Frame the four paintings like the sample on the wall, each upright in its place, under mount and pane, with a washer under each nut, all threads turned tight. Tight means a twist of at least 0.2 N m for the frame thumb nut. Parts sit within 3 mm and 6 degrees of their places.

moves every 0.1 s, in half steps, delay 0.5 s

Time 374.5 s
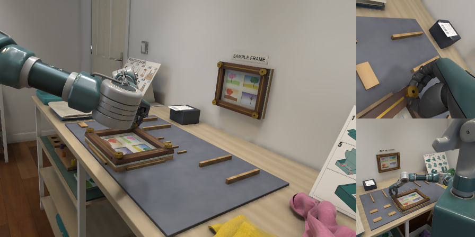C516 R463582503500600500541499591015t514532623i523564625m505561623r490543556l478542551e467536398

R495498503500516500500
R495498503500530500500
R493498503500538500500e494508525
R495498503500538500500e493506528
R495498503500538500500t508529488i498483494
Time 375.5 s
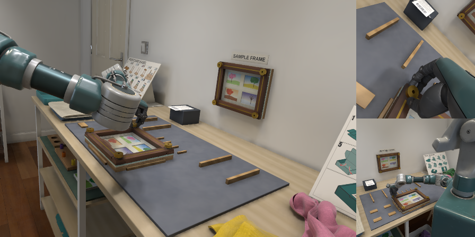C516 R463582503500600500574499567015t514532623i523564625m505561623r490543556l478542551e465539405

R495500503500538500500t508528488m500490496
R495498503500540500500e487506537
R495498504500540500500t508527488i497484494
R495500504500536500500
R495498503500524500500t508528488
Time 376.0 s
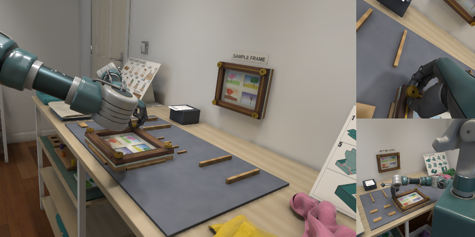C516 R463582503500600500593500538015t514532624i524564625m505561623r490543556l478542551e463542413

Ri497483494m501489495
hold
hold
R497500504500514500500
R495500504500530500500
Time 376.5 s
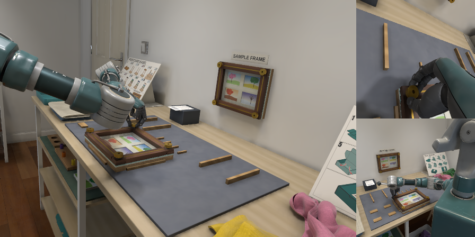C516 R463582503500600500600500506015t514532623i523564625m505561623r490543556l478542551e459544422

R495500504500538500500e484500532
R497500504500534500500e491488528
R497498504500522500500t508529487
hold
hold
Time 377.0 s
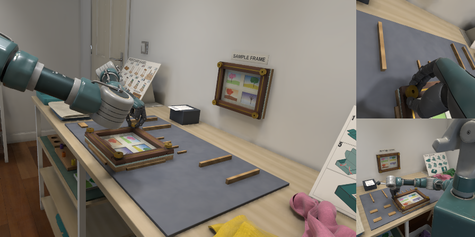C516 R463582503500600500600500498015t515532623i523564625m507561623r490543556l478542551e458544423

R497498499
hold
hold
hold
R497498499
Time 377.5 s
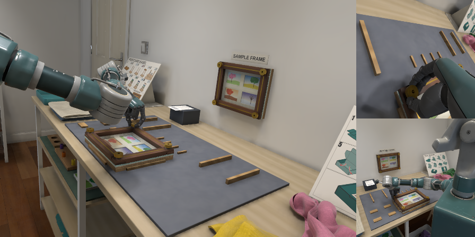C516 R463582503500600500598500478015t515532623i523564625m507561623r490543556l478542551e456543429

hold
hold
hold
R497498499
hold
hold
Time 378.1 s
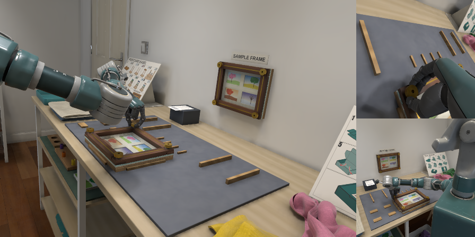C516 R463582503500600500598500478015t516532623i523565625m507561623r490543556l478542551e456543428

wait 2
Rt503517494i499490497m499494497
Rt500502500i500499500m500499500
Rt500499500i500501500m500501500
Rt500499500i500501500m500502500
Rt501499500i500502500m500502500
Rt501498500i500502500m500502500
Rt500491500i500507500m500508501r500499502l500499501
Rt499492500i500505500m500508501r500498506l501498505
Ri500502500r500499504l500499504
Rr501497504l500499503
Rr500498504l500500502
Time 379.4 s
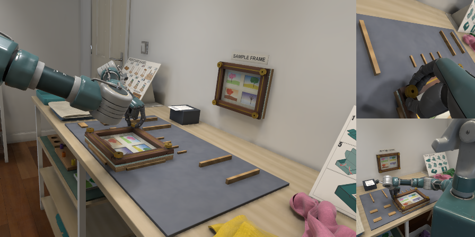C516 R463582503500600500598500478021t516530624i523567626m506563624r490543556l478542551e456543428

Ri501500500
Rr500500502l501500502
Rr500500502
R498500501500486500500l500500502
R499500503500458500500r500501501l500500502
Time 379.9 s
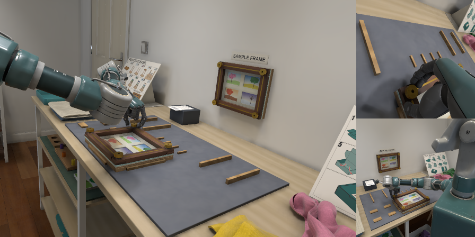C516 R463582503500600500598500478035t515522624i523572626m507572625r490540561l478540555e456543428

R499498503500436500500r500501501
R499498498502426499500
R499498498502424499500e532480432
R499498498502424499500
R497496499500424500500
R497498499500424500500
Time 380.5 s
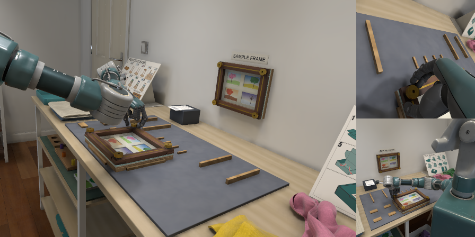C516 R463582503500600500600500491035t515521624i524572626m507572625r490540565l478540559e457543426

R499498498502424499500
R499498498503424501500
R499498498503424501500e513474456
R500498500500424500500
R500496500500424500500
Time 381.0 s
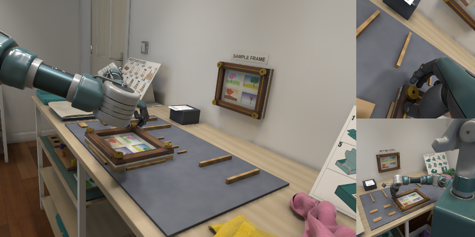C516 R463582503500600499584500554035t515521624i524572626m507572625r490540566l478540559e465539410

R500498500500424500500
R500498500503424501500
R498498501502424499500
R496498502502424499500
R496498502502422499500
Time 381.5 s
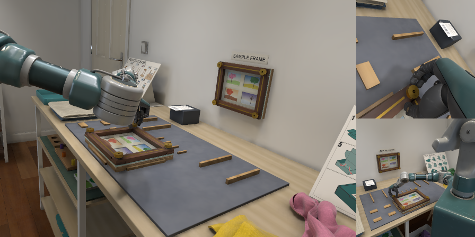C516 R463582503500600500531500595035t515521624i524572626m507572625r490540566l478540559e468533398

R496498500500422500500
R497496499500422500500
R496498500502436499500
R497498499502466499500
hold
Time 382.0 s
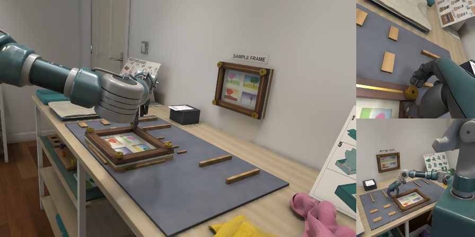C516 R464582503500600500466500594035t515521624i524572626m507572625r490540566l478540559e468533400

R499498498499498498500
hold
hold
Rt500504501i500494500m500496501
Rt500510501i500489500m500490501
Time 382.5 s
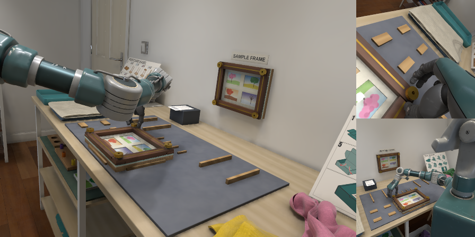C516 R463582503500600501421499562035t515521624i524572626m507572625r490540566l478540559e465535413

Rt500511500i500494500m500489500
Rt500506500i500494500m500494500
Rt500505499i499496499m500497499
Rt501517494i498489497m499491496r500500498l501500498
Rt503528488i497485494m499486493r500500497
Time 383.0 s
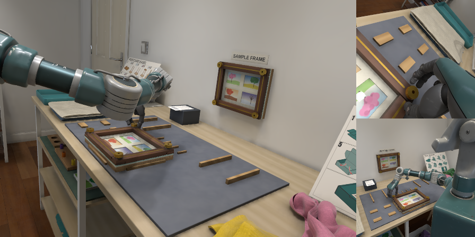C516 R464582503500600500421500561034t515522624i524571626m507571625r490540566l478540559e465535413

Rt502523492i498488496m499489495r500500497l501500497
Rt501517494i498490497m500491496r500500497
Rt501519494i498489497m500490496r500500497l500500498
Rt501519494r500500497l500500498
Rt501518494m500491496r500500497l500500498
